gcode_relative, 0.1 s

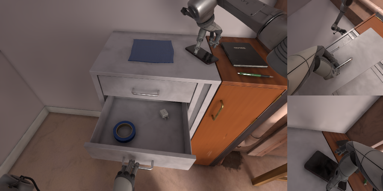R 815 -206 319, -1 -2 -100, 59 -81 1, 104, tips 9 -10 133, 26 112 135, 7 113 135, -11 43 72. L 309 68 61, 80 -10 -59, -59 6 -81, 5, tips 17 -41 134, 25 -63 135, 7 -62 135, -11 -47 60. Camera 134 9 685, 67 8 -74, 12 -99 0

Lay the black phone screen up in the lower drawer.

T1 M100 (thumb) 0.5 1.9 0.5
T1 M100 (index) 0.0 -1.5 0.5
T1 M100 (middle) 0.0 -1.0 0.0
T2 G91 G1 X0.0 Y0.0 Z0.0 A0.0 B0.0 C0.0 S0.0
